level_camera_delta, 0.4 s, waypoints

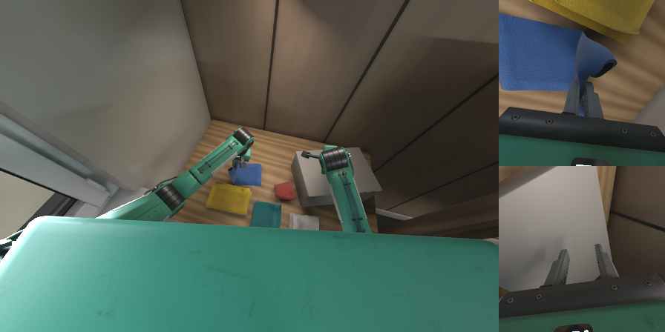R 342 618 411, 32 80 51, 7 -55 83, 40. L -74 733 469, -23 97 2, -97 -23 4, 8. Base. Head 3 58. Camera 1637, 0 85 53, 100 0 0

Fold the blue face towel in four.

R500499500500500500500 L545512497501500521498 B500500500 E499500
